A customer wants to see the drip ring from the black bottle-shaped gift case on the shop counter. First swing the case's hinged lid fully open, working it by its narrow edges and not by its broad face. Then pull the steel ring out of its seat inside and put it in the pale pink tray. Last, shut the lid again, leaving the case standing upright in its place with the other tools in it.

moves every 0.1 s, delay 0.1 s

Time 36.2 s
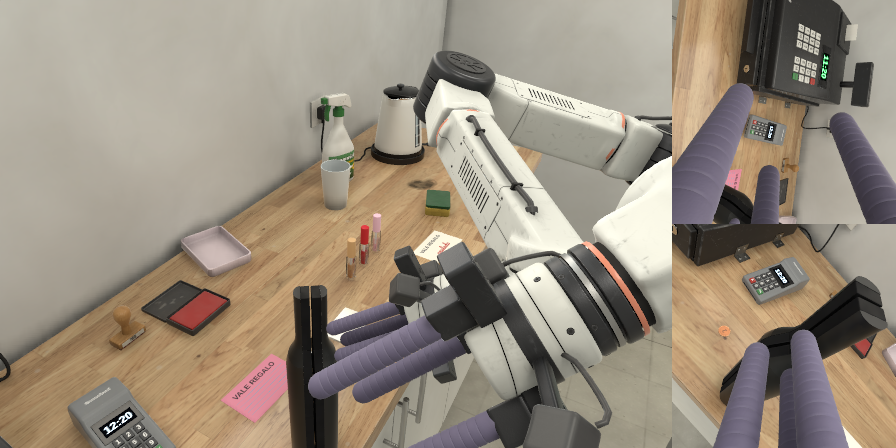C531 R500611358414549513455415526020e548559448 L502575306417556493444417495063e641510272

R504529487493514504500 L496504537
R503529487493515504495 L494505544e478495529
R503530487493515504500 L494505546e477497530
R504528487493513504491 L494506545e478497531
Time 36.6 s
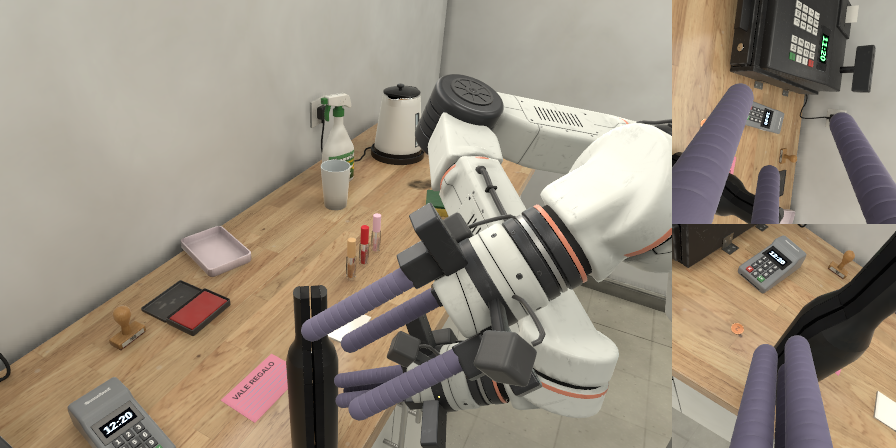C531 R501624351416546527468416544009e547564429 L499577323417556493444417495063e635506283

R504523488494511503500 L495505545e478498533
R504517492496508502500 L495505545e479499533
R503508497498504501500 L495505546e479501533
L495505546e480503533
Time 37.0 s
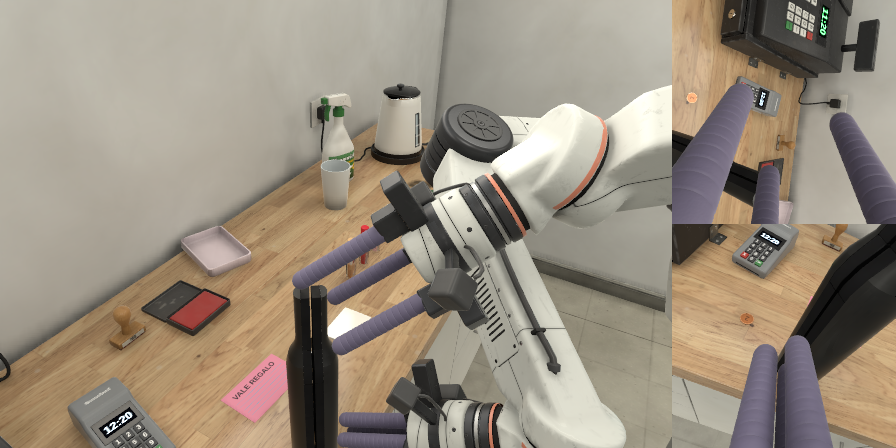C531 R503634347419545537479419554009e547571416 L496580342417556493444417495063e627505298

R501499501499500500500 L495505546e481505533
L495505544e482507532
L496504536e485507526
L497503526e488506519
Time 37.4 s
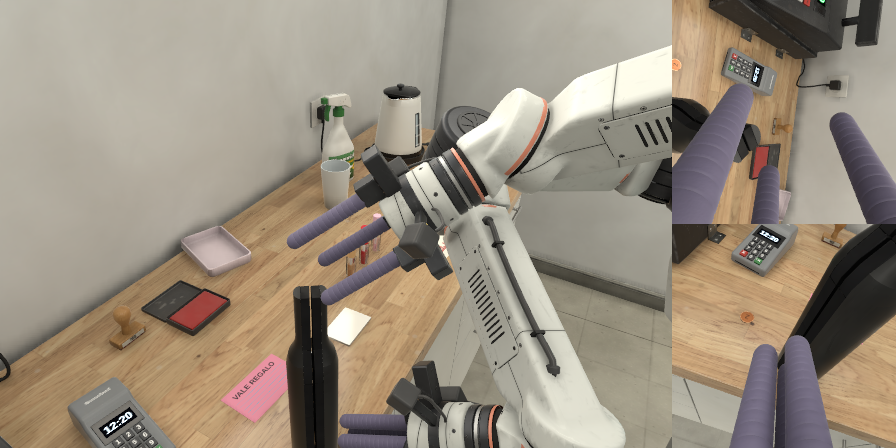C531 R503634347419546537479419555009e547571415 L493583362417556493444417496063e619506313

L499501514
hold
hold
hold
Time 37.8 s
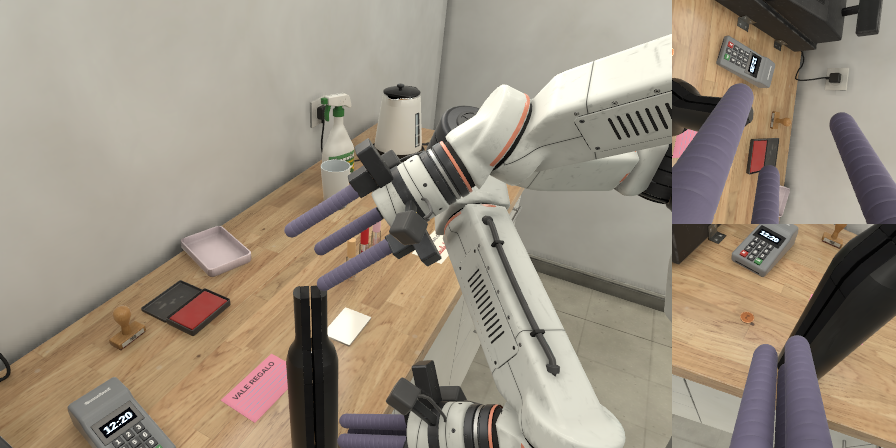C531 R503634347419546537479419555009e547571415 L492584367417556493444417495063e617507318

hold
hold
R500499501 L502499500
L502498499
hold
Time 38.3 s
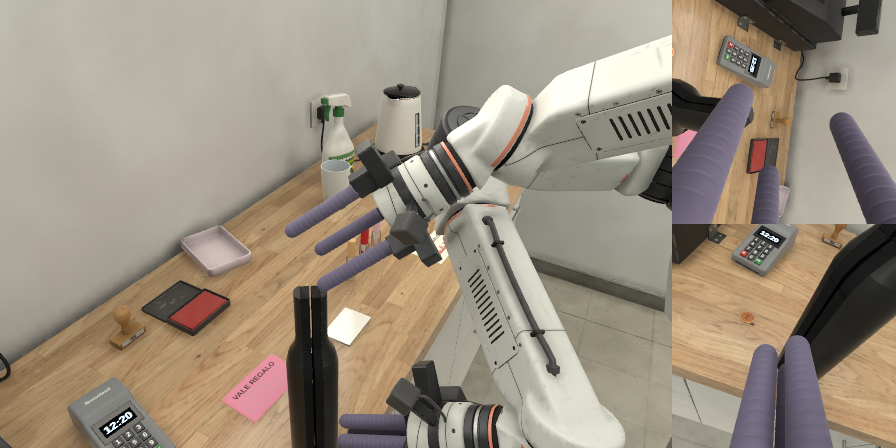C531 R502634347419546537479419555009e547571416 L492584367417556493444417496063e617507318

R501499500
hold
hold
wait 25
L496508500500501500489
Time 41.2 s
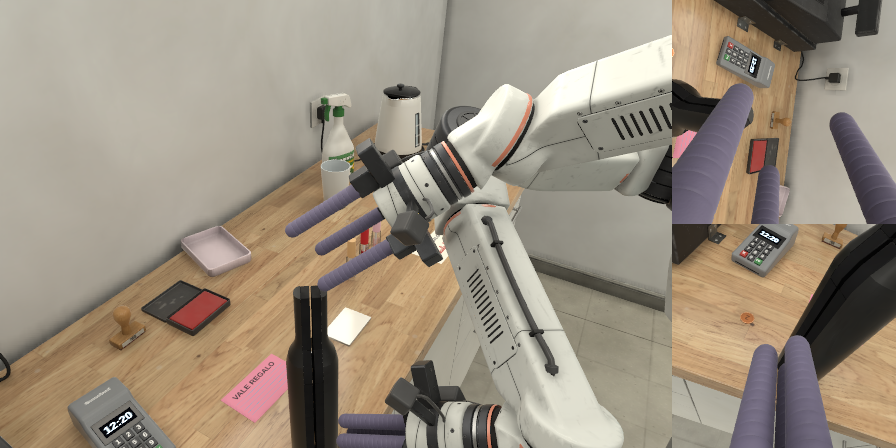C531 R502634347419546537479419555009e547571416 L492584367417556493444417495063e617507318

L491517500500502500481
L489519500500502500500
L491517500500502500483
L496512500e489509498
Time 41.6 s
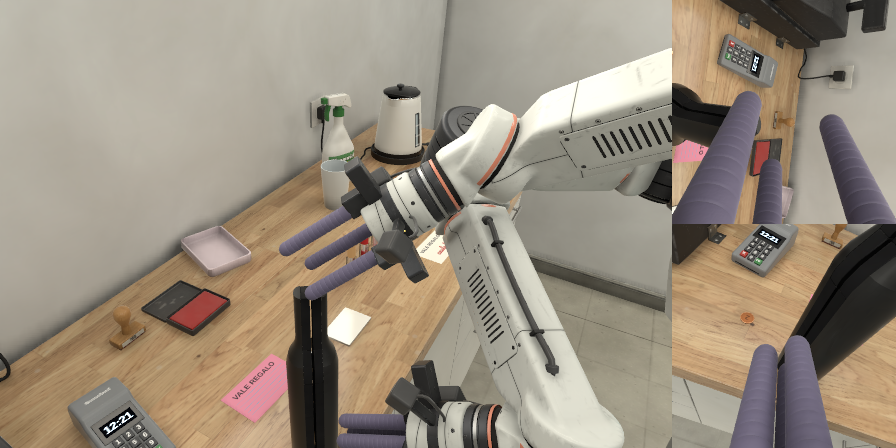C531 R502634347419546537479419555009e547571416 L488590367417556495444417497044e613509319

L501508500
L503504500
L502502500500500501475
L501501500
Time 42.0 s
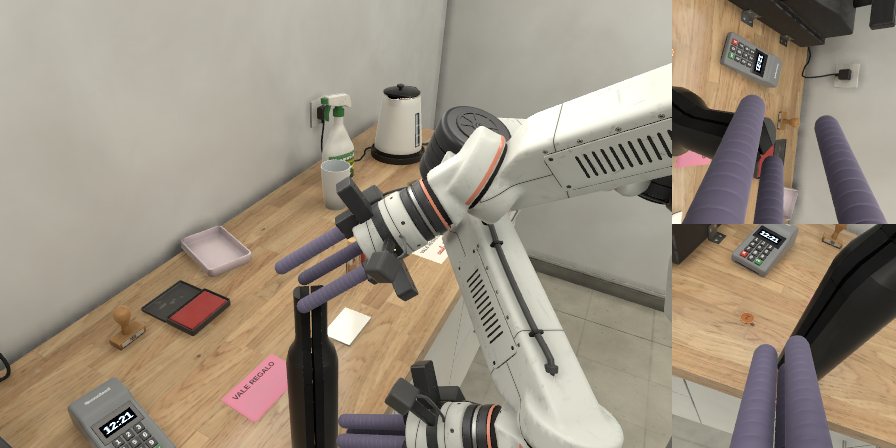C531 R502634347419546537479419555009e547571416 L487594367417556496444417497043e611511319

L501501500
hold
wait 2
L501501500500500499500
L498502500
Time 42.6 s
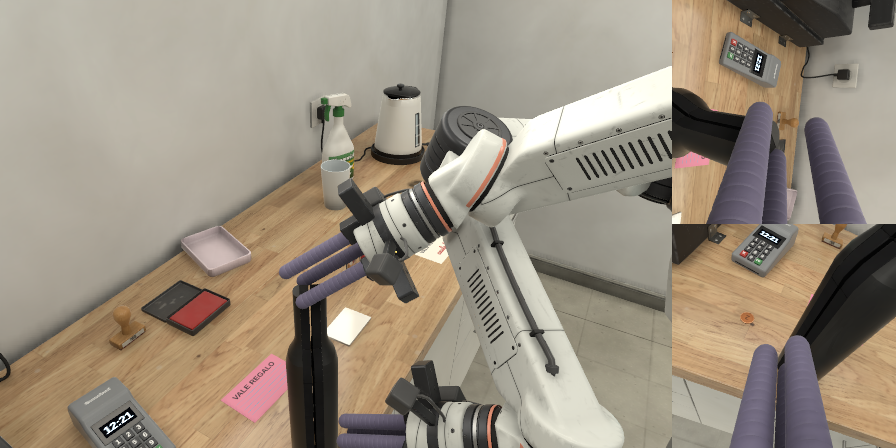C531 R502634347419546537479419555009e547572416 L487595367417555496445417497029e611511319

L496504499501500498500
L495506498501500497500
L494508497501500497500
L493510497501500497500
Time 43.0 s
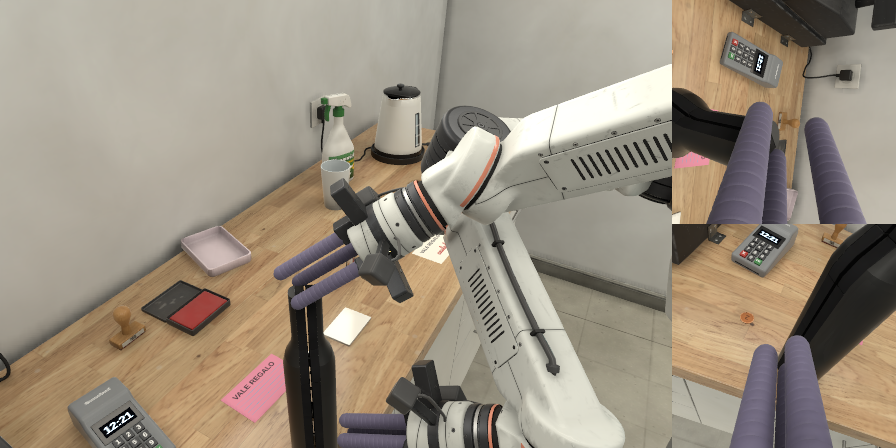C531 R503634347419546537479419555009e547572416 L485595366418557496443418497029e609513318

L493512497501500496500
L495513498501500496500
L496514499
hold
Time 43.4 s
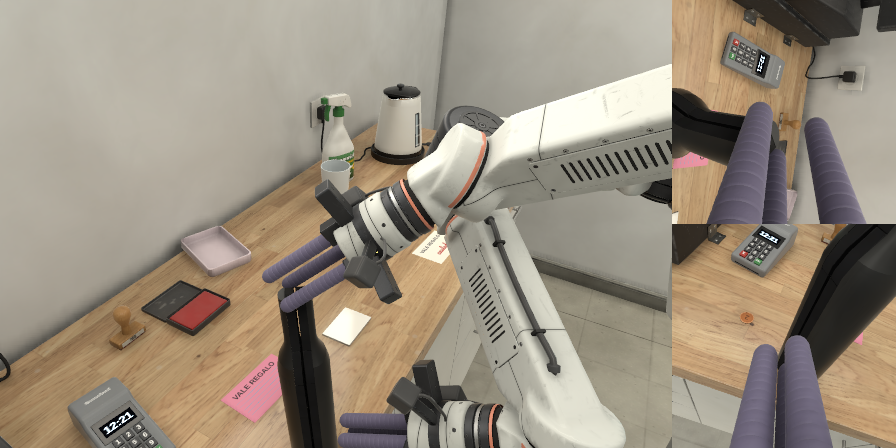C531 R503634347419546537480419555009e547572416 L483595365420560497441420495029e607515316

hold
L500514500500500497500
hold
hold
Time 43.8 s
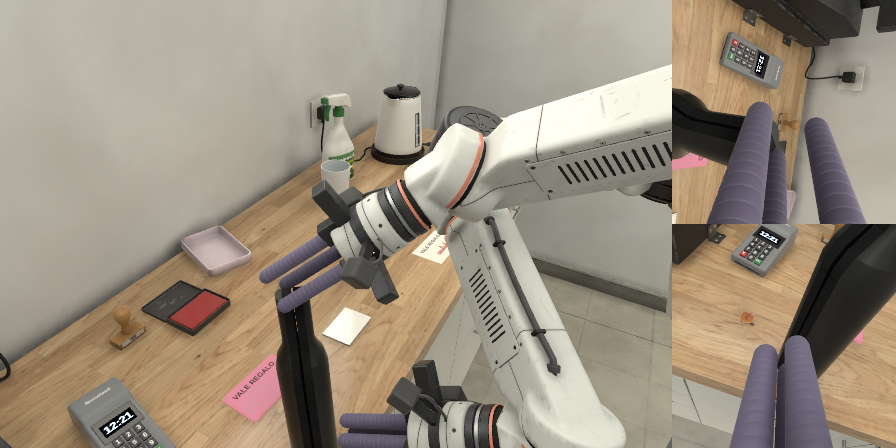C531 R503634347419546537480419555009e547572416 L482595365420560497441420495029e606515316

hold
hold
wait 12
R494502503500501500500
R488505507
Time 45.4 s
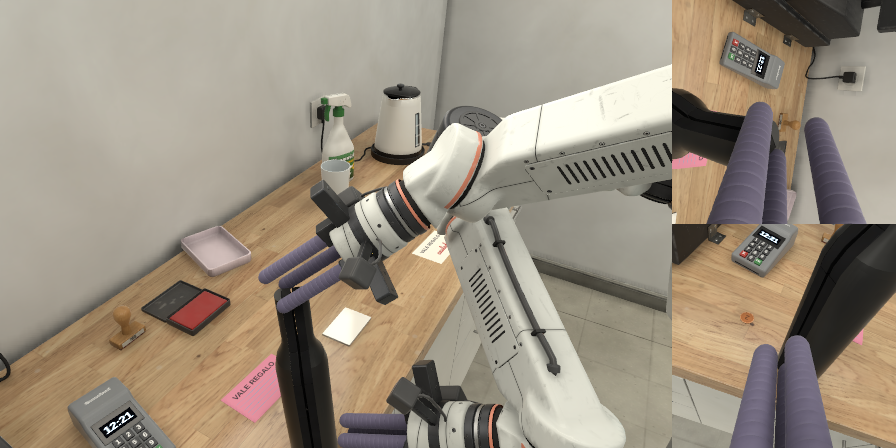C531 R503634347419546537480419555009e547572416 L482595365420560498440420495029e606515315

R483507510500501500500
R480508511500502500500 L501514501
R482508511
R487506510
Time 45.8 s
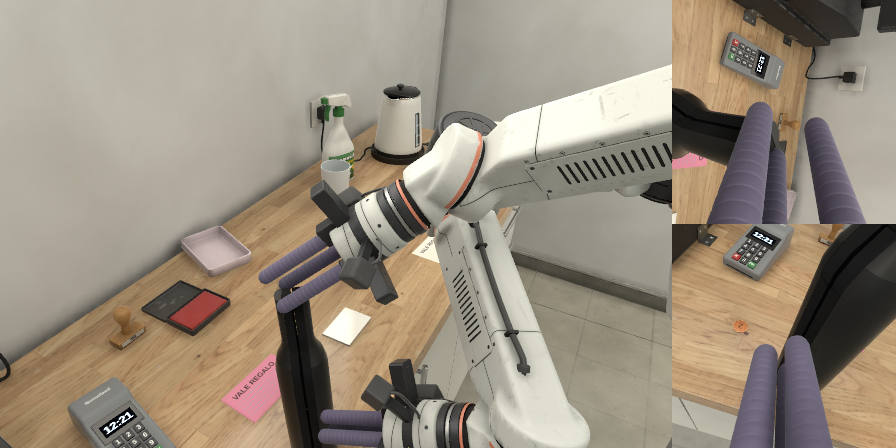C531 R496637351420546539481419556009e546575418 L482595365420560497440420495029e606515315

R493503510500500500500
R498500509
R499499507
R500500506
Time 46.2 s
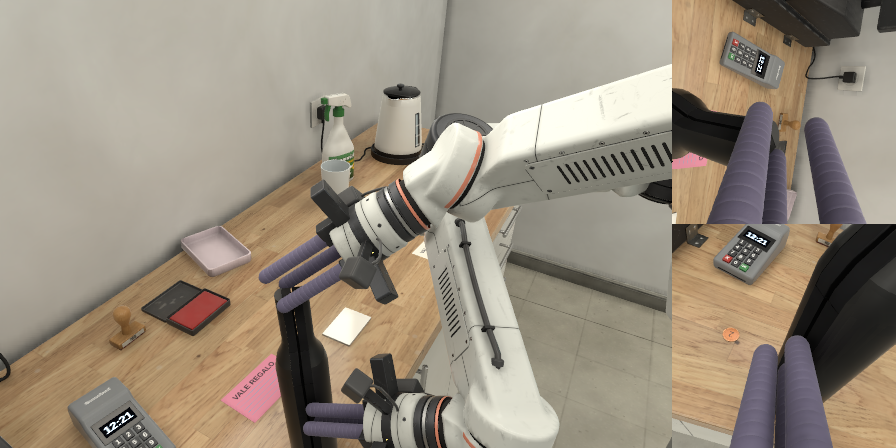C531 R492639355420545539481419556009e545576422 L482595365420560497440420495029e606515316

R501500505501499500500
R502500505501497500500 L501514499
R505499506502495499500
R508499507503492498500
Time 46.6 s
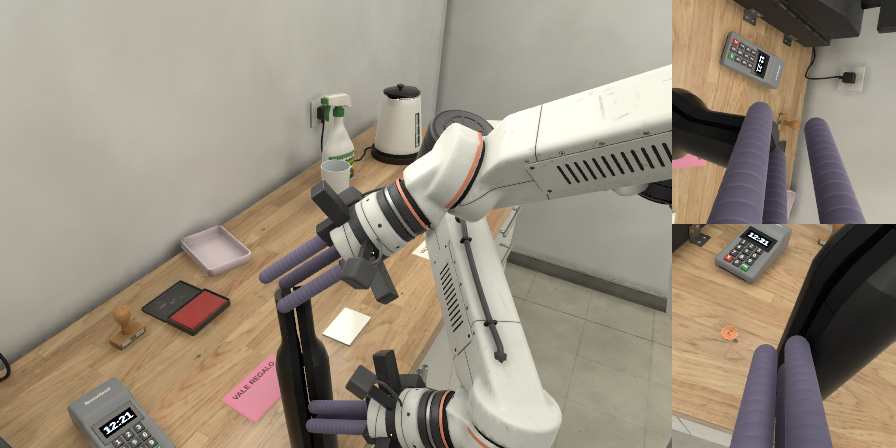C531 R493639355419545536479419554009e545576425 L482595365420560497440420494029e606515316

R510499509505489498500e498501524
R512499511506486499500e499498527
R513499513506484499500e500496533
R512499514507484498500
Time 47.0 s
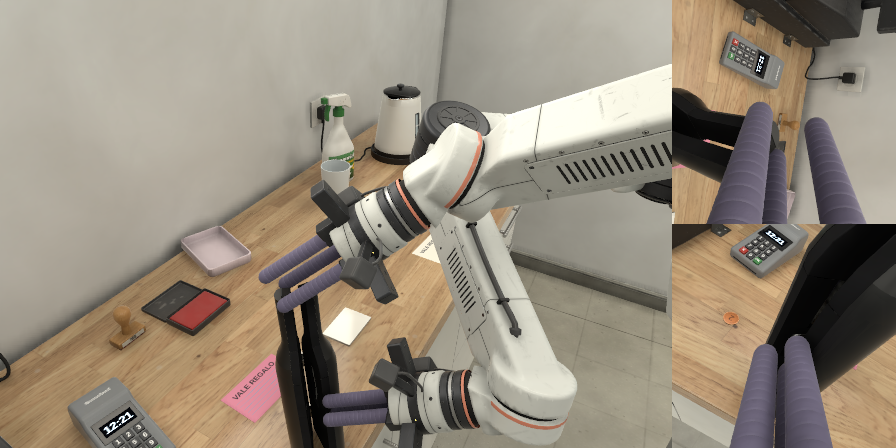C531 R498638358414545524468416544009e544574434 L482595365420560497441420494029e606515316

R510499514507484498500 L501514500
R509499515506483499500
R508500516506483500500
R506500517507484500500
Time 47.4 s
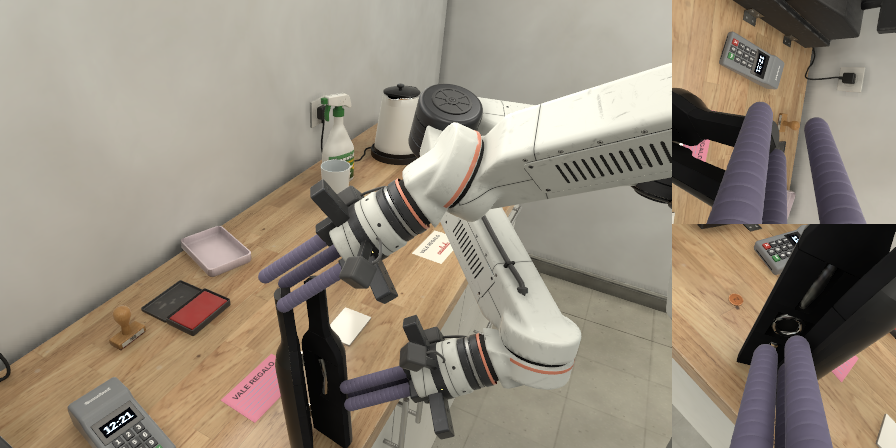C531 R504638364411545505457413526009e546573450 L482595365420560497441420494029e606515316

R504500516507484500500
R503500517506483500500
R501500517506483501500
R500500517506483501500e523508549
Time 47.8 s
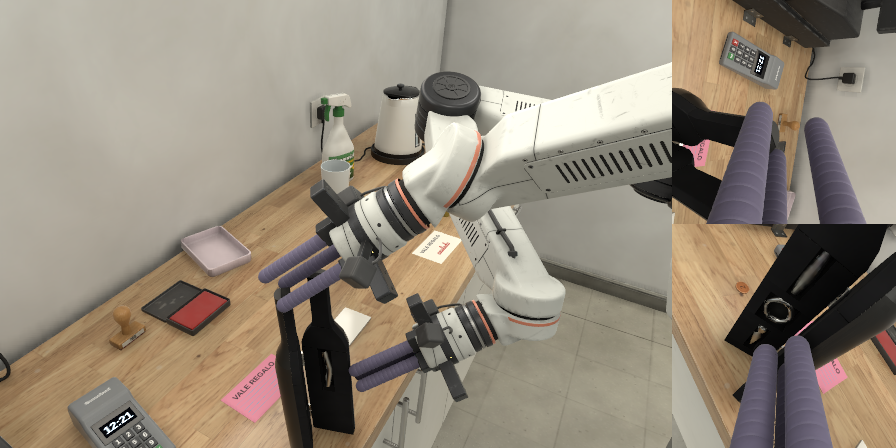C531 R507637371412545486454411505009e551573470 L482595365420560497441420494029e606515316

R498500517506483501500e527509549
R497500516506482502500e530507546
R495500515506482503500e532507544
R493500515506482503500
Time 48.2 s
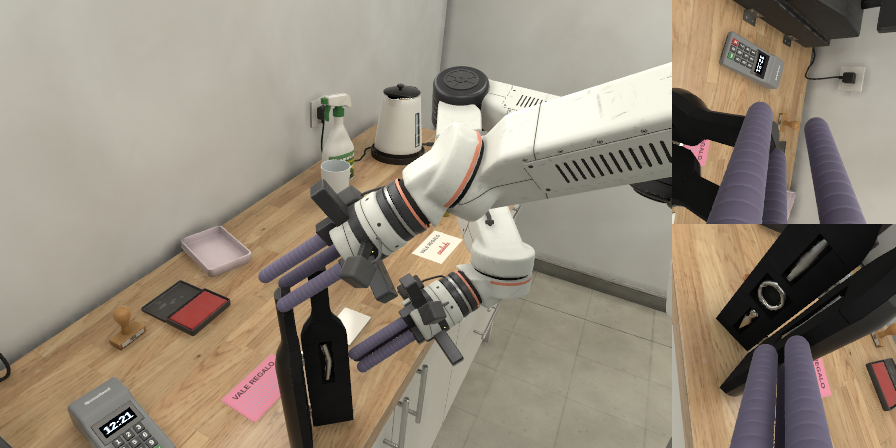C531 R506637379417545468457411485009e562576491 L482595365420560497441420495029e606515316

R491500515506482503500
R490499514505483503500
R489499512505483503500
R487500511505482503500
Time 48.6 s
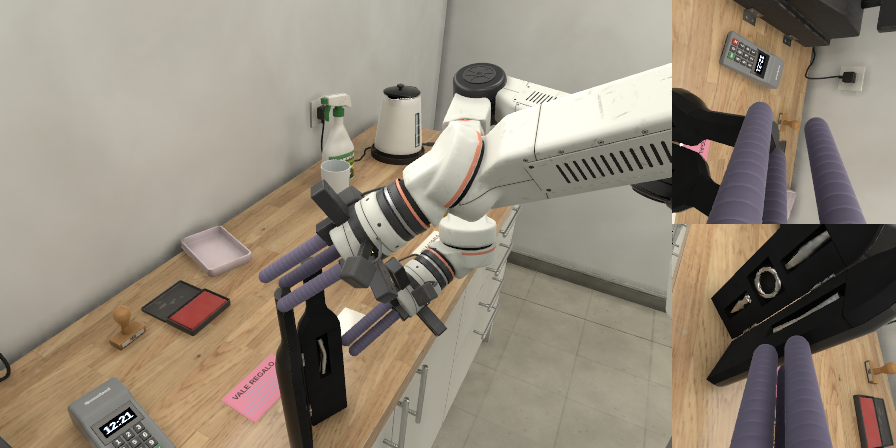C531 R503637386425545451468411467009e575578506 L482595365420560497440420495029e606515316

R486501509505482503500
R485501508505482504500
R485501506504483504500
R485501504504484504500
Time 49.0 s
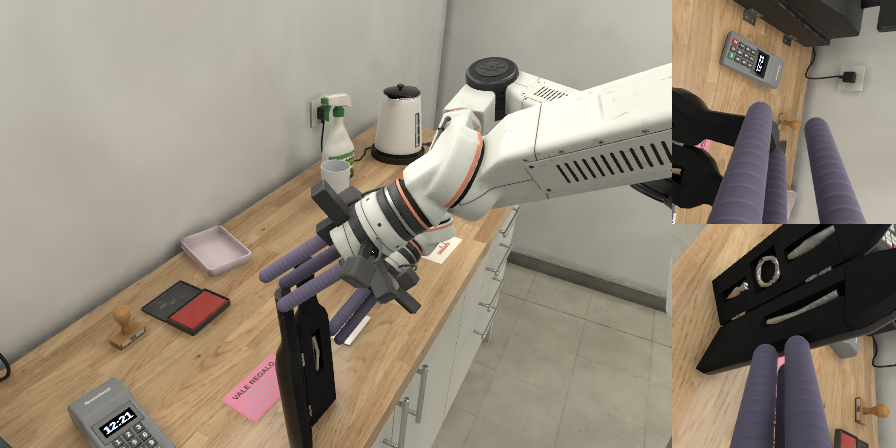C531 R496638391440545434486413453009e582574511 L482595365420560497440420495029e606515315

R484500502504484505500
R483500501504484505500
R486499499503486504500
R490499498502490503500e487482482
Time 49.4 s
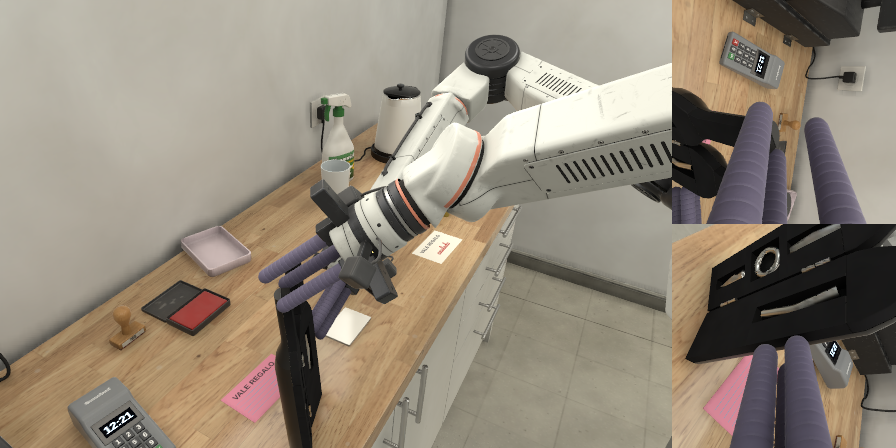C531 R490638393453545424503415448009e578563505 L482595365420560497440420495029e606515315

R493500498502495502500
R495500498
R497500502500500500500
R498500508
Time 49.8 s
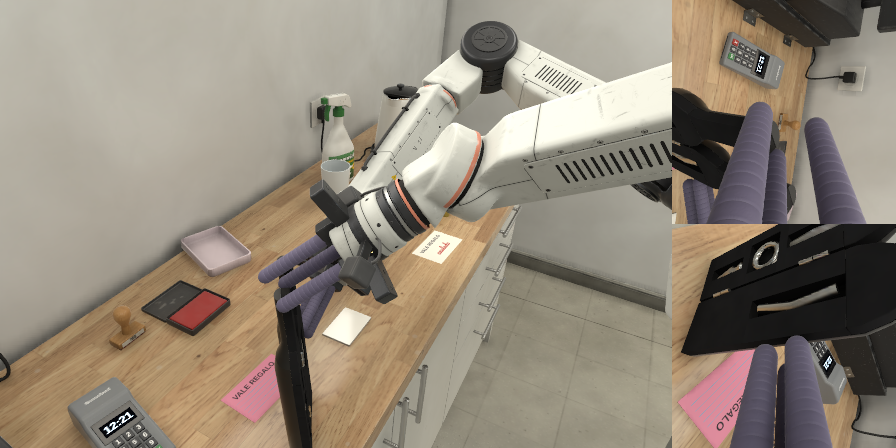C531 R486638393459545421511416446009e574558500 L482595365420560497440420495029e606515315

R499500508
hold
hold
hold
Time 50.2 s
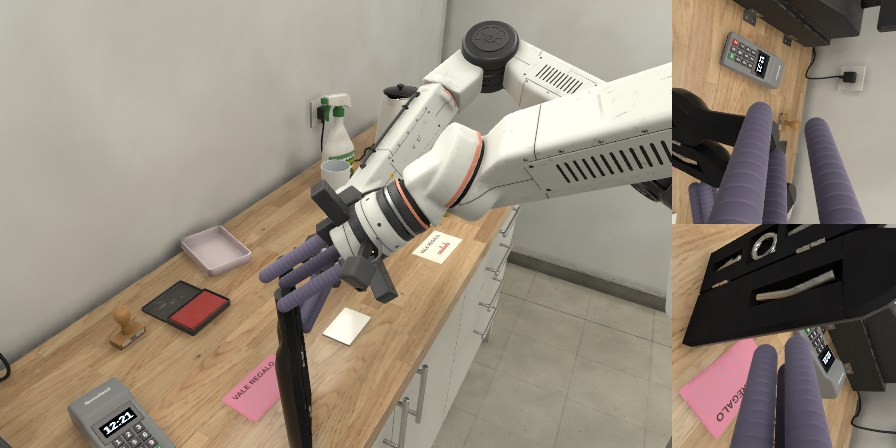C531 R485638395459545421511416447009e575558501 L482595365420560497440420495029e606515316

hold
R501500499
R500500498
hold
hold
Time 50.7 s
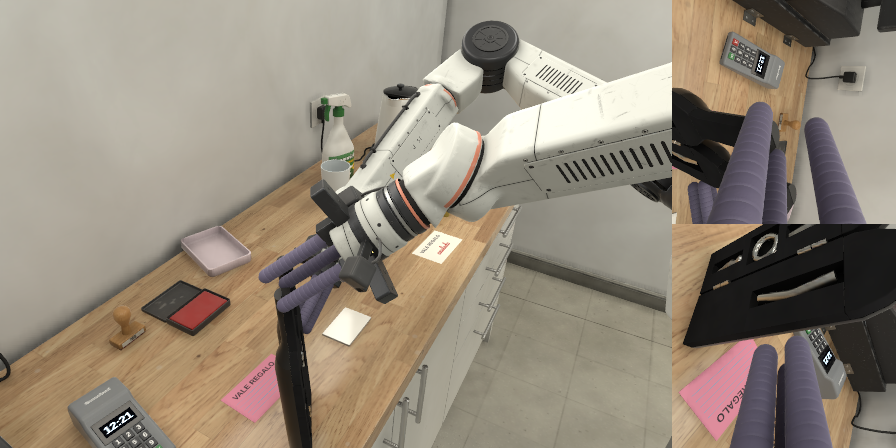C531 R485638395459545421511416447009e575558500 L482595365420560497440420495029e606515316

hold
hold
hold
hold
hold
hold
R500500499
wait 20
R508500500499504500504
R515499501497508500508
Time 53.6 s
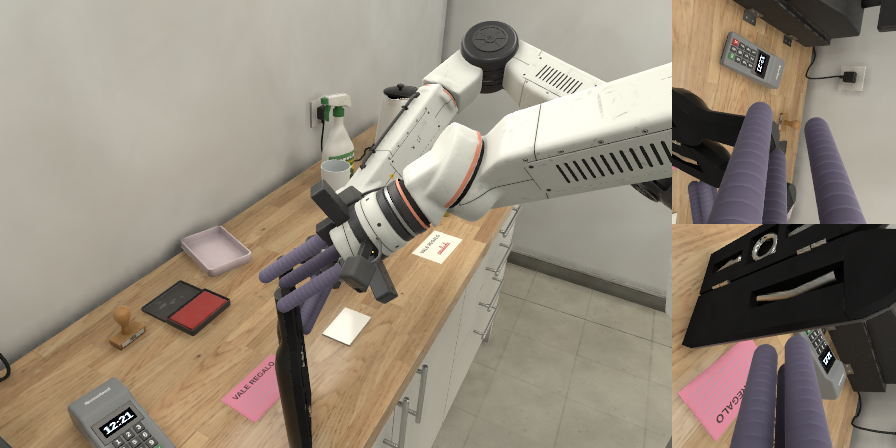C531 R486638395458545421510416447009e574558500 L482595365420560497440420495029e606515316

R516497502496508501500 L503514500
R514498502497507501500 L504514500500500499500
R512499501498506500500 L504514499
R511499500498506500500 L504514499
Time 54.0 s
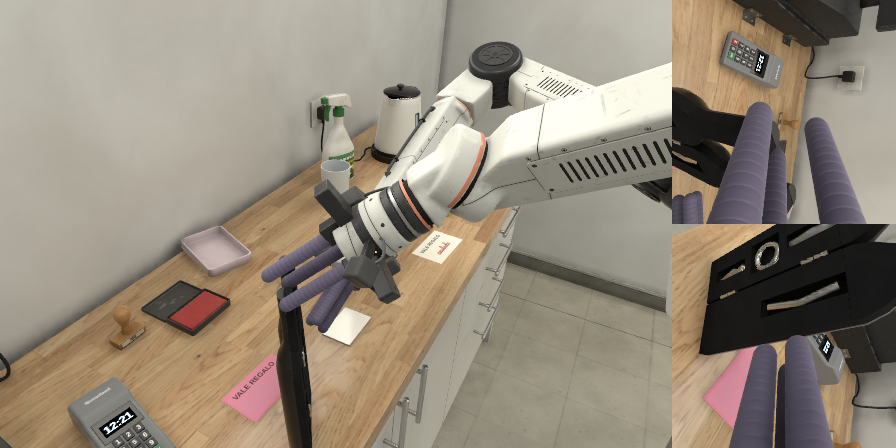C531 R493637396448541425504413450009e584571512 L483595365419559497441419495029e607514316

R511499500497506500510 L504514499500500499500
R510499501498506500500 L504513499
R509499501498506500500 L503513500
R508499500498505501500 L503513499499500498500
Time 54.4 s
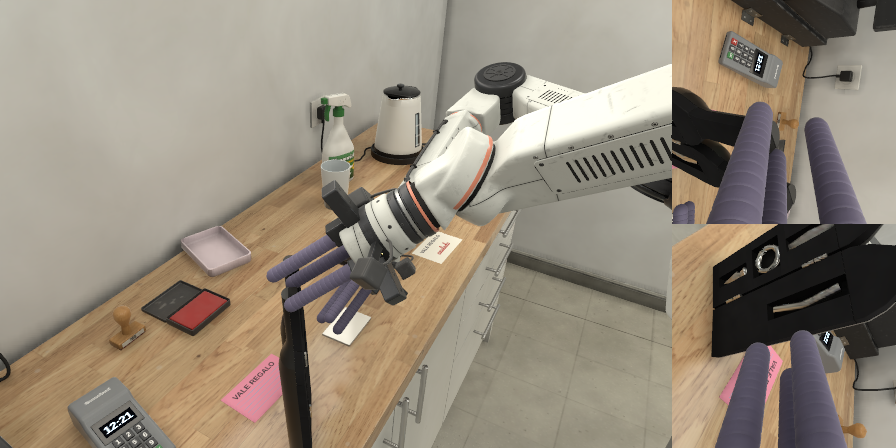C531 R498637397441539429499412453019e590582517 L484595365418558497442418495029e608513317

R508500500498505501500 L504513499500500499500
R509499499498505500491 L504513499
R509500499497506500497 L503513500500500499500
R508502496497508501500 L504513500
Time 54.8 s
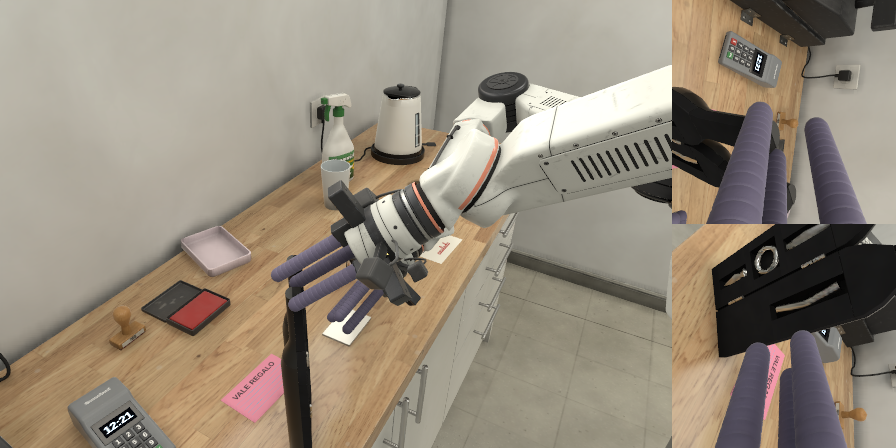C531 R501637397436536432496411455019e592586519 L485595366418556497444418495029e609513318

R507504492496511501500 L506512500499500500500
R505505488495513501506 L507512500e498502501
R501508484495514501500 L507512500500500500500
R499510479494515501506 L508511501500501500500
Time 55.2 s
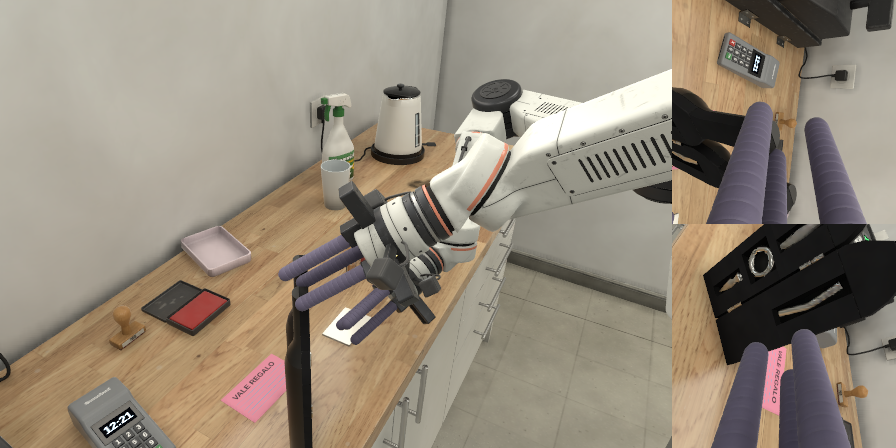C531 R504639393425532442490408463022e589589517 L487595366416554496446416496029e610512319

R498511478494515501500 L509511501499501500500
R498511479494515501506e463520466 L509511502499500501500
R498512480495516501500e464523463 L509511502
R498513479495516501506 L510511502500500500500
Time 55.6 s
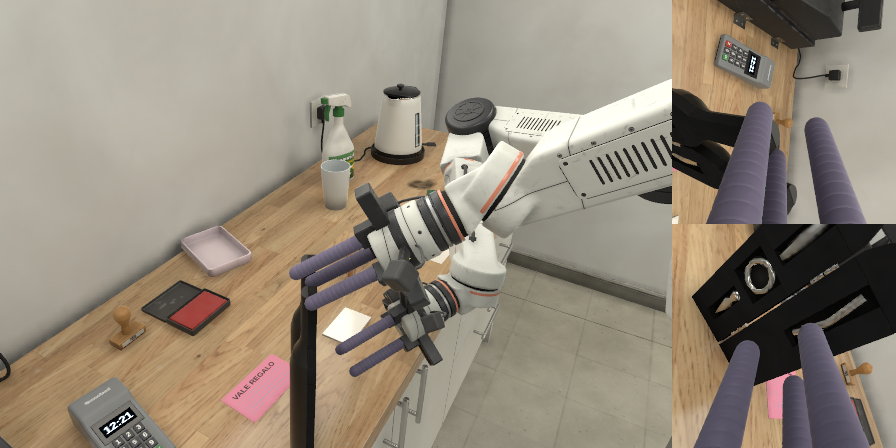C531 R502645383412525461483404476034e570599501 L491595366413550496450413497029e613510320

R498513478494516501500 L510510503500500501500
R499513479494516500507 L509510503500501501500
R499513479495517500500 L508510503499501500500
R499513479495516501503 L508509502499500500500
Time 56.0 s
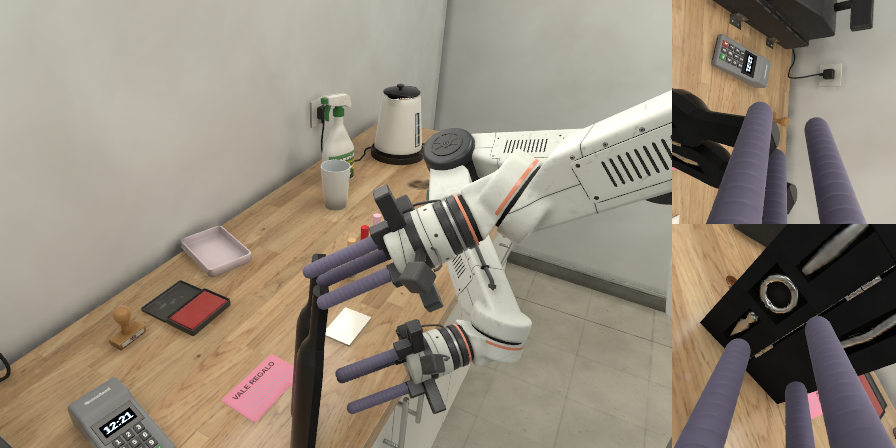C531 R502650375405522478480403489047e560606485 L494595367411546496454411498029e614509320

R500511482496514501500e485520454 L506509502
R500509486497511500500e490514464 L503509501
R500505492498506500500
hold
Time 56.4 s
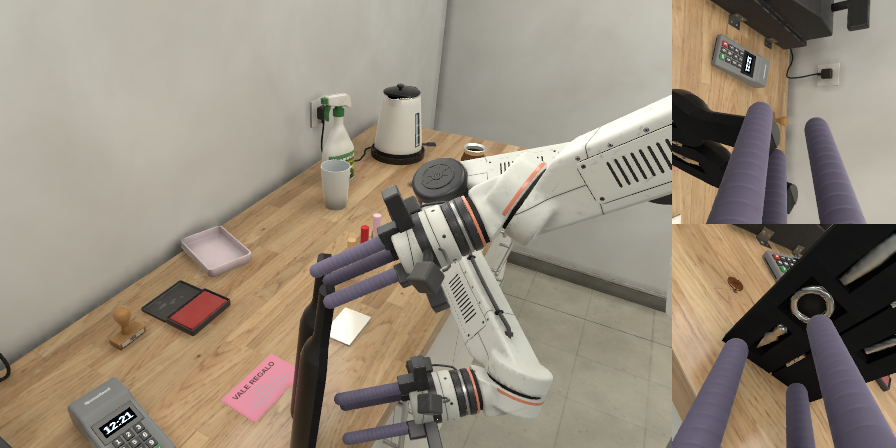C531 R502654367402521495479402499050e553614466 L495595367411545496455411498029e615508321

hold
hold
hold
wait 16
R489502500501497502500
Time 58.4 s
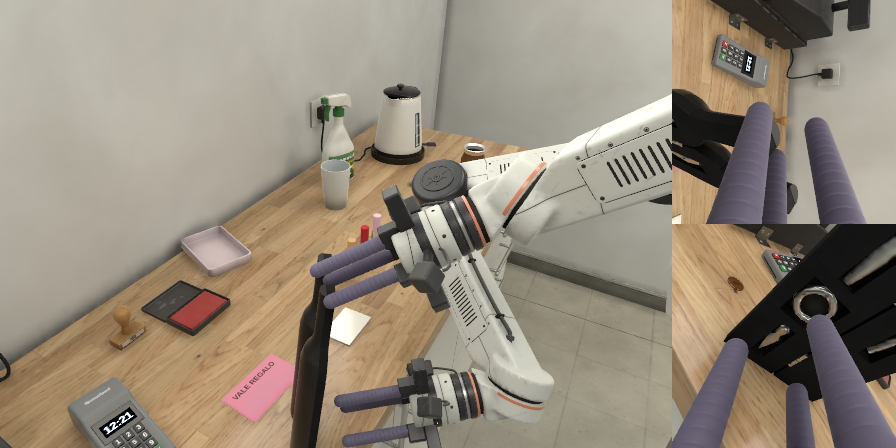C531 R502655368402521495479402499050e553614464 L495595367411545495455411498029e615508321

R478505500501495503500
R480504500
R487501499500498501500
R493499499
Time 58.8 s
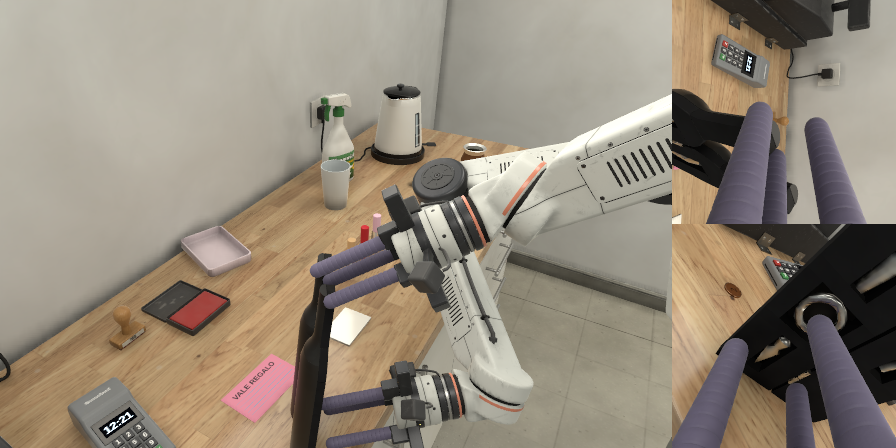C531 R495656367402518491482402498050e553614466 L495595367411545495455411498029e615508321

R497499501500500500500
R499499502
R499499504
R499499505
